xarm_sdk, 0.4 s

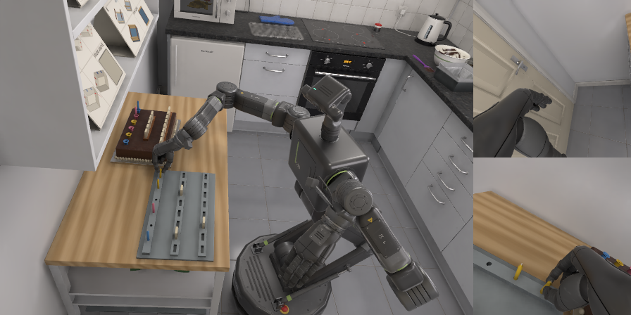R 615 -176 62, 15 18 -97, 96 -25 11, 0, tips 15 37 124, 17 55 125, 6 44 71, -10 40 63, -21 39 57. L 343 432 258, 0 -1 -100, -91 -42 0, 96, tips 15 12 123, 21 -106 124, 4 -106 125, -13 -107 122, -28 -104 102. Base. Camera 726 831 999, -30 -71 -64, -95 28 12
right.set_servo_cartesian([615.4, -176.2, 61.8, 173.7, -12.0, 76.7])
right.set_gripper_position(0)
right.move_thumb(15.2, 36.9, 123.8)
right.move_index(16.8, 54.7, 125.1)
right.move_middle(6.3, 44.1, 71.1)
right.move_ring(-10.2, 40.4, 63.1)
right.move_little(-21.0, 39.5, 57.0)
left.set_servo_cartesian([343.2, 432.5, 258.2, 179.8, -0.5, -65.0])
left.set_gripper_position(850)
left.move_thumb(15.1, 12.0, 123.1)
left.move_index(21.1, -105.7, 124.2)
left.move_middle(4.0, -106.2, 125.3)
left.move_ring(-12.5, -106.9, 121.5)
left.move_little(-28.1, -104.4, 102.2)
base.move(0.0, 0.0, 0.0)

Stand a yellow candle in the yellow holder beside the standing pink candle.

right.set_servo_cartesian([615.6, -175.8, 70.9, 173.7, -12.0, 76.7])
right.set_gripper_position(2)
right.move_thumb(16.1, 47.3, 120.1)
right.move_index(18.3, 45.4, 121.7)
right.move_middle(6.4, 43.9, 66.8)
right.move_ring(-10.2, 40.4, 59.5)
right.move_little(-20.9, 39.8, 54.2)
left.set_servo_cartesian([343.1, 432.4, 258.3, 179.8, -0.5, -65.0])
base.move(-0.1, -0.1, 0.0)
